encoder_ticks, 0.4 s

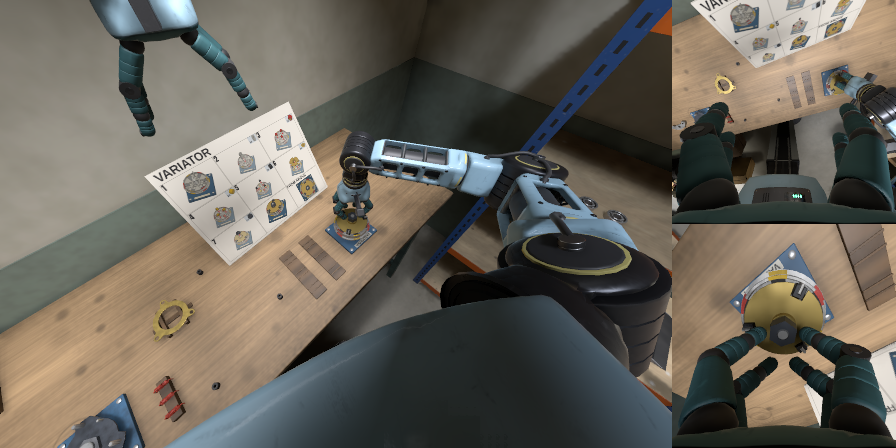R joints 52 58 -64 109 -116 88 156, 454 -256 89, 8 -3 -100, 32 95 -1, 33, tips 19 -26 131, 19 24 131, -19 14 128, -19 -15 128. L joints 137 1 -115 59 -39 98 -39, 473 -4 454, 0 0 -100, 0 -100 0, 112, tips 19 66 131, 19 -66 131, -19 -66 131, -19 66 131. Torso joints 782. Base. Camera 117 -34 620, 49 -25 -83, -45 -89 0
2636,2703,1314,3293,732,3044,3824,33,19,-26,131,19,24,131,-19,14,128,-19,-15,128,3604,2063,741,2722,1599,3162,1602,112,19,66,131,19,-66,131,-19,-66,131,-19,66,131,782,0,0,2048

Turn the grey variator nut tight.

2686,2716,1255,3296,797,2989,3132,35,19,-26,131,19,26,131,-19,24,131,-19,-24,131,3604,2063,741,2722,1599,3163,1602,112,19,66,131,19,-66,131,-19,-66,131,-19,66,131,782,0,0,2048
